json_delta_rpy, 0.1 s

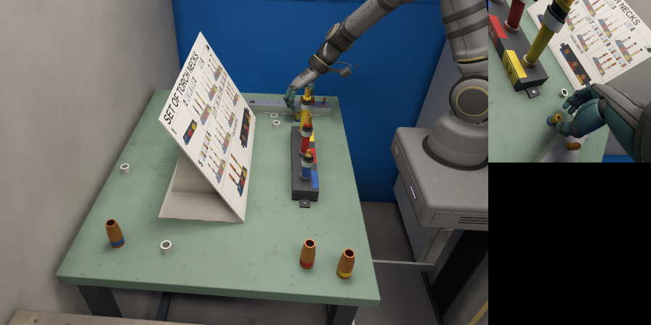R 424 -216 51, 0 0 -100, 94 34 0, 26, tips 12 20 105, 20 59 106, 5 59 105. Base. Camera 515 742 627, 6 -76 -64, -100 -7 0

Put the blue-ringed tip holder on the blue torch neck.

{"arm": {"position": {"x": 0.3, "y": 0.4, "z": -4.1}, "rotation": {"roll": 0.0, "pitch": 0.0, "yaw": -0.2}, "grip": 0.33}}
